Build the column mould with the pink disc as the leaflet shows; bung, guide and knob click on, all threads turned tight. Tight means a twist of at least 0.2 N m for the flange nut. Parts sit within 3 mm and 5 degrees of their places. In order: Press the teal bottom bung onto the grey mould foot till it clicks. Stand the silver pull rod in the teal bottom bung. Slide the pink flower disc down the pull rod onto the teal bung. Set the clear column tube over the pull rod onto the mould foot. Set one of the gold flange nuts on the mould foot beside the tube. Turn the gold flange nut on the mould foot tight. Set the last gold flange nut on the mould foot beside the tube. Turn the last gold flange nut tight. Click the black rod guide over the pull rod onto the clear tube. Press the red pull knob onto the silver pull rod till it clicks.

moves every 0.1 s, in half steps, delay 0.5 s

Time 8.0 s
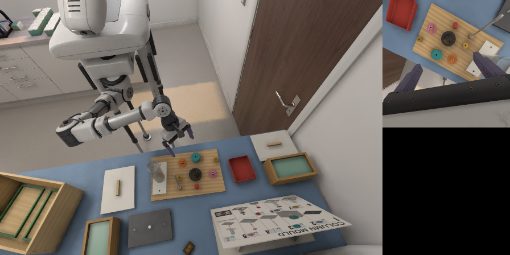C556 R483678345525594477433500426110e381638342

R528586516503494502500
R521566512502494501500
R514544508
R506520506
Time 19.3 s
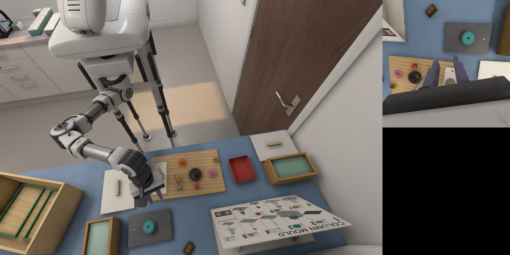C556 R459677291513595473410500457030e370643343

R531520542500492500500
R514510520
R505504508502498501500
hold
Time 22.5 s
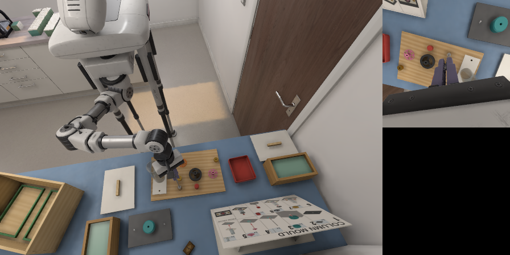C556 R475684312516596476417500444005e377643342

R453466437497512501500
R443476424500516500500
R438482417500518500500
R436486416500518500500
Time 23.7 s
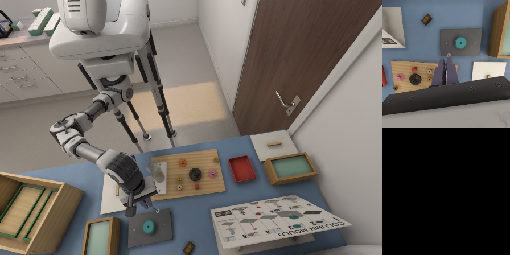C556 R452671281511596473407500463005e372640344

hold
hold
hold
R502502504
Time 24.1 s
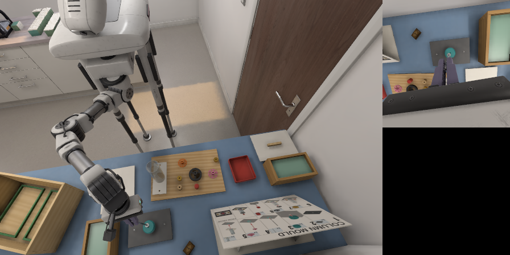C556 R443672268509596473404501472005e373640344

R503506507
R503510507
R501514505
R501518503
R501520503
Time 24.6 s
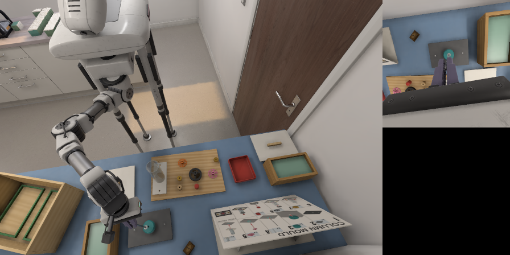C556 R442673267508596472404500472005e373641343

R500522500
R500524500
R500520500
R500514500
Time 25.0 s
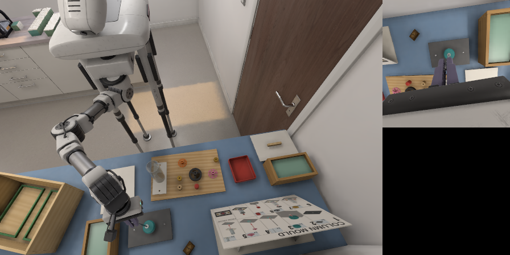C556 R442675268508596472404500472005e372642343

hold
hold
R500504500501500498525
hold
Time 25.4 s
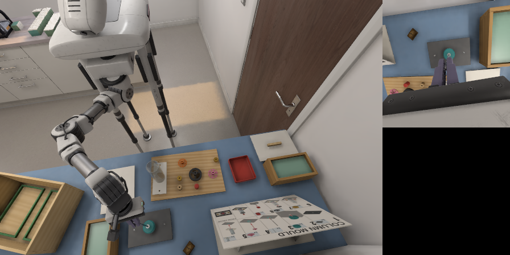C556 R442679268508596472404500472005e371644343

hold
R503504499502500501500
hold
R500498500
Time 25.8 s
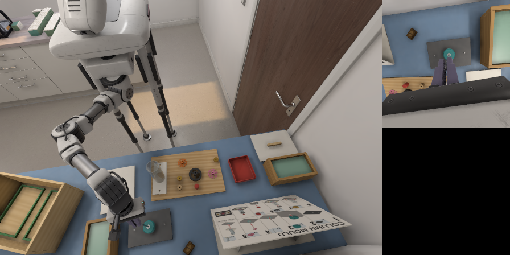C556 R442680268508596472404500472005e371644343

hold
hold
hold
R499488502
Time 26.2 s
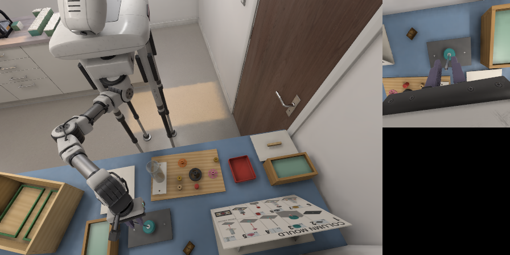C556 R442681268508596472404500472029e371645343

R499470506
R506446513498498499500
R519434523497496498500
R542446539492492498500
R561470550488486497503e498490503
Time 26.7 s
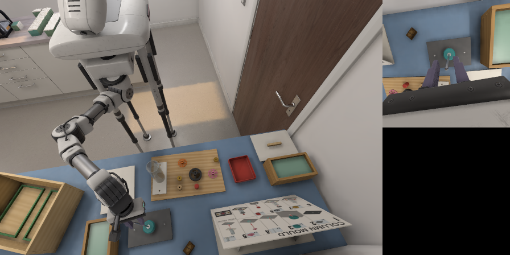C556 R442681268508596472404500472030e371645343

R575506558486484496500
R580532561487482495500
R581552564488482493500
R581556564486482492500
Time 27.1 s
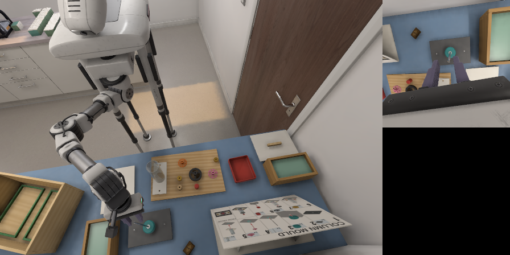C556 R444671271509595471404501471030e371640344

R579558563486482492500
R581558564488482493500
R581560564489482491500
R581558564487482490500
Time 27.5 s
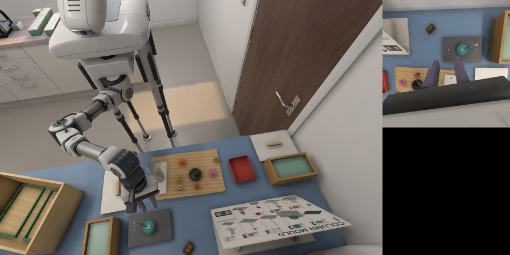C556 R458671282515592464408500461033e371640344

R579556563487482490500
R579556563489482491500
R581556564489484491500
R581558564489484491500
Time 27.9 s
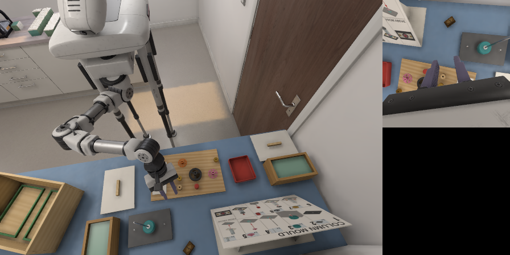C556 R474682295524587458413500450033e373645342

R580558566488482488500
R578558565488482488500
R576556564490482489500
R572552559492484490500
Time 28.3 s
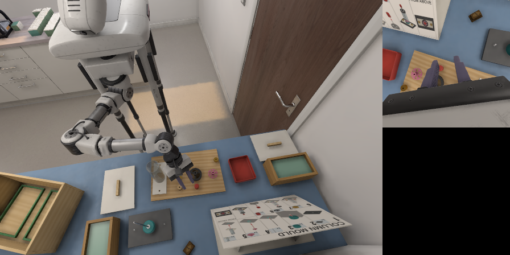C556 R490694308535581454420500440033e379650340

R555540544492488493500
R535528530494492494500
R515514514
R504506505
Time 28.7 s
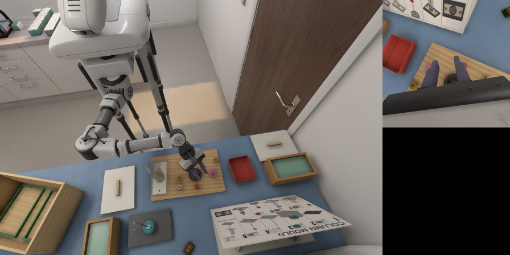C556 R507706321546575452428500431033e390658337

hold
hold
hold
R499506497
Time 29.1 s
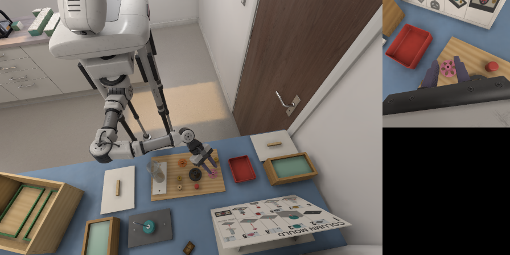C556 R518715330554569452434500425033e399665336

R500516496
R500530493
R500540493
R500544496
R500538500
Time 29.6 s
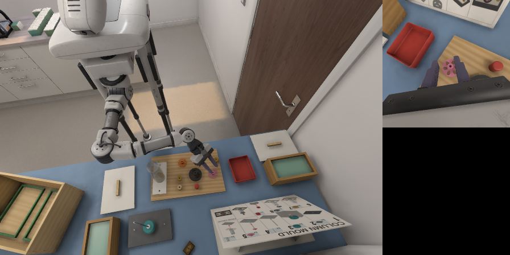C556 R519716331555569453434500424033e399666336

R500524500
R500514500
R500506500
hold
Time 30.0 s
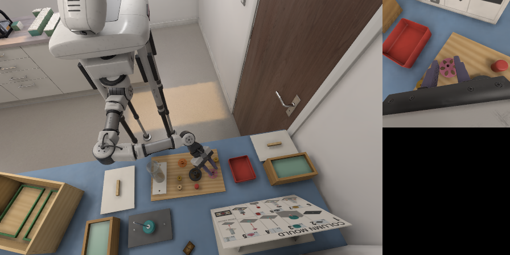C556 R519722330555569453434500425033e399669336

hold
hold
R500500500500500500467
hold
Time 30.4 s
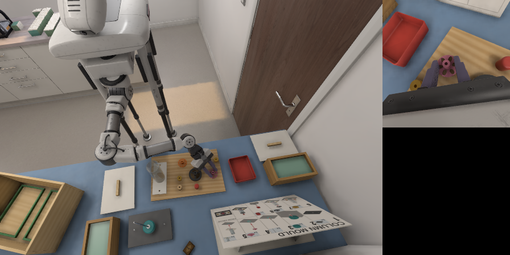C556 R519727330555569452434500425033e400673337

hold
hold
hold
hold
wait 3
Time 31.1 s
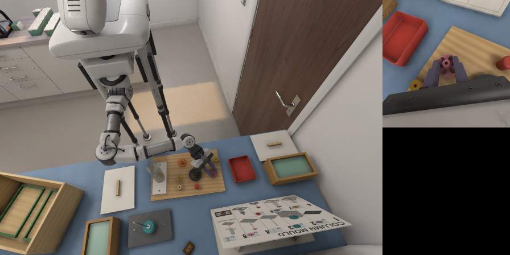C556 R519727330555569452434500425022e400673337

hold
R498490499e498486499
R494476494
R481454484500504500500
R466440471500508500500
R449430456500510500500
R438428444500512500500
R432428439500514500500e435450508
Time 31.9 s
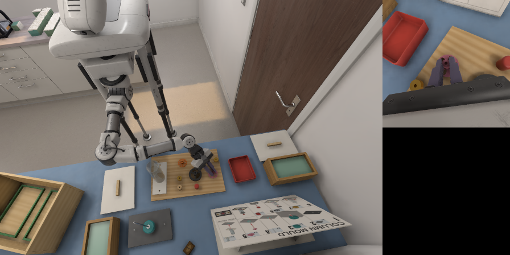C556 R519726330555569453434500425014e400673337

R428430437500514500500
R427432438500514500500
R426434437500514500500
R427434436500516500500
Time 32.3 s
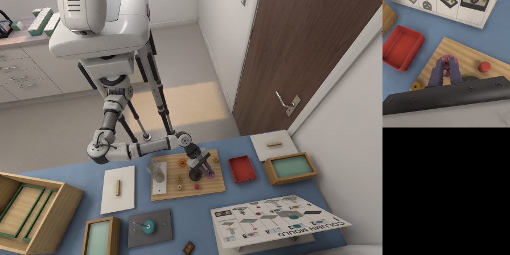C556 R513715324553569450431500427014e393666336

R425434434500516500500
R425436434499516502500
R423438433500516500500
R423440433500516500500
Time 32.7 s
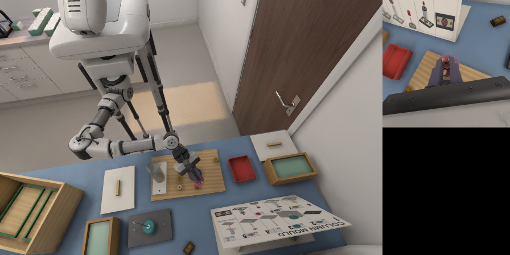C556 R498701312548569445425500434014e379657339

R421440432500516500500
R421440432499516502500
R421444432497516501500
R422450435498516499500
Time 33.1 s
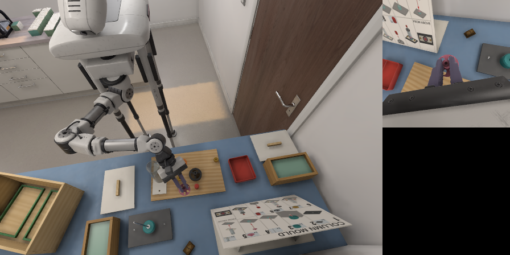C556 R483687299542569441418500443014e368650343

R426458437500514500500e475482518
R441470451500512500500
R459484467500508500500
R480496483
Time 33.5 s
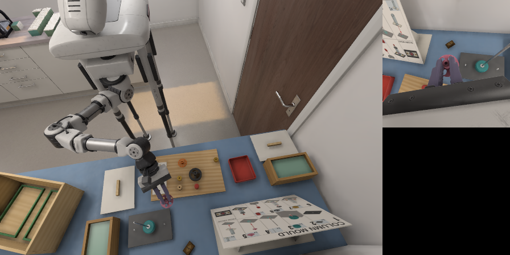C556 R467675285535569437412500452014e360646347

hold
hold
hold
hold
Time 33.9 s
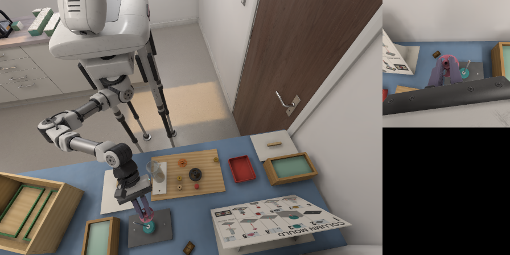C556 R452666273529569433408500461014e355642350

R493500496
R485502494
R471506490
R465510489
R469512489
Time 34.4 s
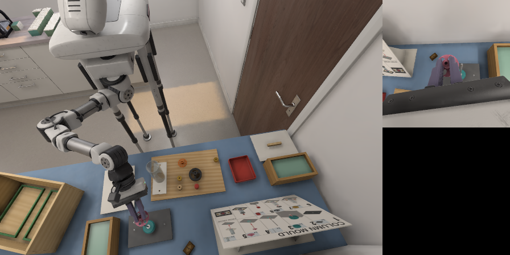C556 R450665271528569433407500463014e354642351

R481514493
R490514497
R497516498
R500518500
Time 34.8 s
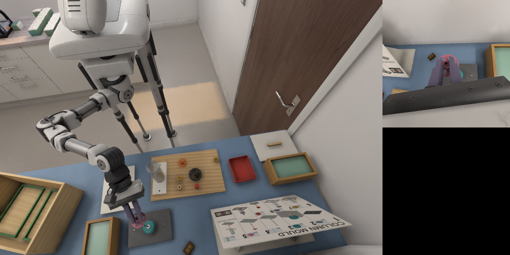C556 R446666269528569433407500462014e352643352

R500518500
R500514500
R500510500
hold
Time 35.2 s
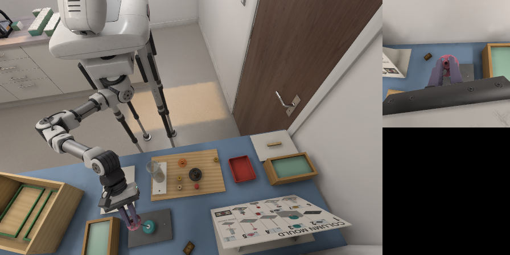C556 R442669268528569433407500462014e349645353

hold
hold
R500510500
R500526500
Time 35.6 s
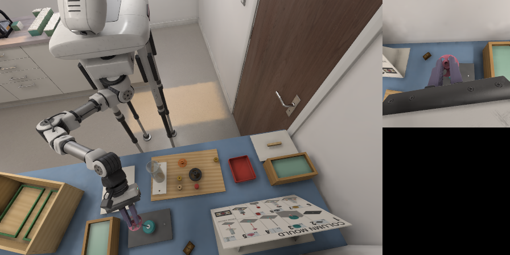C556 R442672268528569433407500463014e349647353

R500548500
R501564498
R502574501
R502578501
R502580501
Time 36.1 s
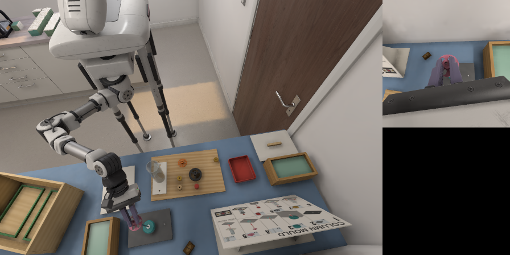C556 R442673268527569433407500463014e348648353

R500580500
R502578501
R500578500
R500574500e499536497
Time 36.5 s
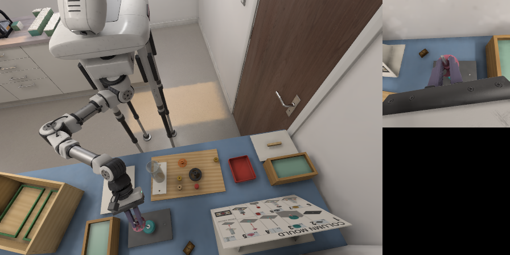C556 R442685268527569433407500463014e347654352

R501566498
R503550499
R502538501
R502526501
